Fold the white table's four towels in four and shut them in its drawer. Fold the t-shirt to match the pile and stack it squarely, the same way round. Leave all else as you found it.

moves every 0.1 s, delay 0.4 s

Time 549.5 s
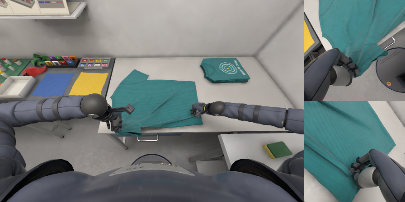C559 R574675328506599484464517592000t515551619i523557626m504558626r488550622l472552610e630575273 L463631287501587450502450413000t513447619i521451623m502444625r488450622l473449610e382579278 E500558

R505491495496503499500
R506489495496504499500
R506488495497504498500
R506488494497504498500
R505490495496503499500e503491499
R503494497e501493501 Le500496502
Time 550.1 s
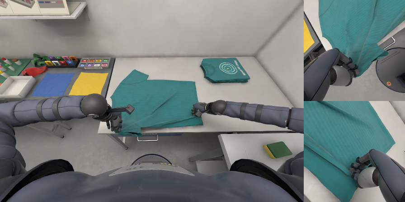C559 R576673327506598480467521592000t515551619i523557626m504558626r488550622l472552609e631574272 L463631287501587450502450413000t513447619i521451623m502444625r488450622l473449610e382579278 E500558

R501498499499501500500
hold
hold
hold
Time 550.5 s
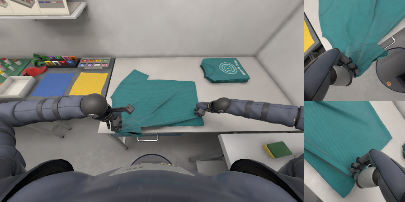C559 R578668325507597475472526593000t515551619i523557626m504558626r488550622l472552609e632570271 L463631287501587450502450413000t513447619i521451623m502444625r488450622l473449610e382579278 E500558

hold
R502495496499501499500 L501499503
R506491492497503499500 L502497507
R508488487496504499500 L502495511
R509487484495505499500 L502494514
R509489482494506499500 L502494513
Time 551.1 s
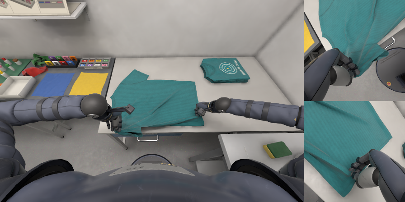C559 R578668324507597475473526593000t515551619i523557626m504558626r488550622l472552609e632570271 L463631287501587450502450413000t513447619i521451623m502444625r488450622l473449610e382578278 E500558

R508492481494507499500 L502494513
R507494480494507499500 L502494512
R506496479494506499500 L501495511
R504498483496505499500 L500496508
